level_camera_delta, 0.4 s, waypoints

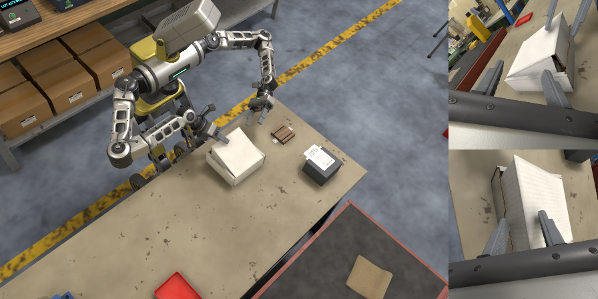R 100 1327 967, 72 69 -2, 56 -59 -58, 48. L 233 1298 1046, -33 20 -92, -61 70 38, 61. Base. Camera 1429, 7 82 57, 100 -8 0

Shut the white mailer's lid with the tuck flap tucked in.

R493514508510500509514 L500500500 B500500500
